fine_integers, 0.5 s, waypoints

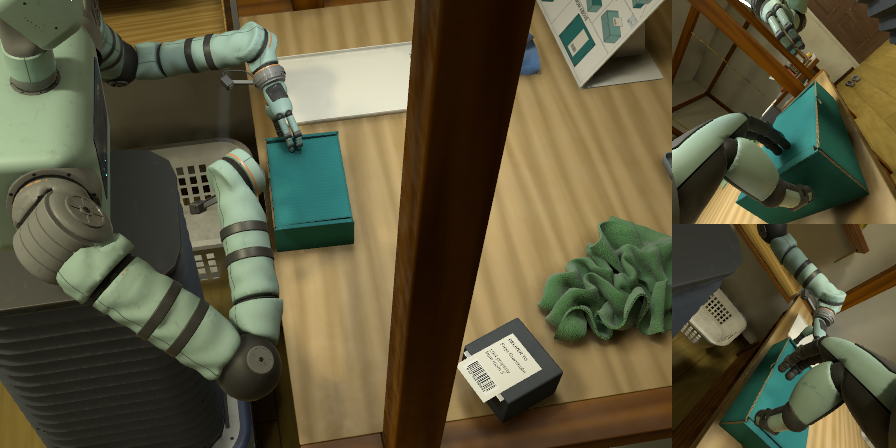R 309 -10 948, 16 2 -99, 7 100 3, 49, tips 13 9 104, 18 70 105, 3 70 106. L 389 190 866, 13 -41 -90, -27 86 -43, 48, tips 13 -9 104, 18 -68 105, 4 -71 105. Base. Camera 309 -953 2082, 9 60 -79, 99 -17 -1
30859,-957,94787,1140,29799,402,4855,1268,880,10444,1769,6997,10516,343,6992,10550,38944,19028,86582,-4519,29640,-6621,4839,1274,-882,10446,1750,-6841,10530,350,-7122,10502,0,0,0

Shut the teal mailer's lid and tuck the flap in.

29873,-791,89787,3797,27823,2590,3519,1269,1684,10400,1769,6148,10527,344,6163,10551,38995,18938,86362,-4524,29697,-6515,4600,1288,-849,10402,1747,-6941,10529,348,-6770,10566,72,57,-5
